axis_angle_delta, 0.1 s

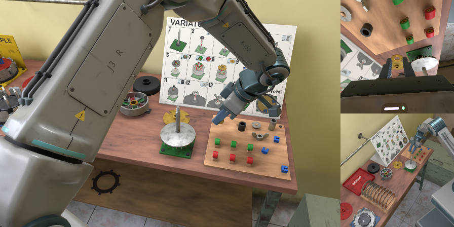R 625 3 77, -1 47 -88, -100 -3 0, 27. Camera 72 -212 578, 63 44 -64, 56 -83 -2

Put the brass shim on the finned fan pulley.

position: -2.9 2.6 4.9; rotation: 0.00 0.00 -1.00 4.5; gripper: 1.8
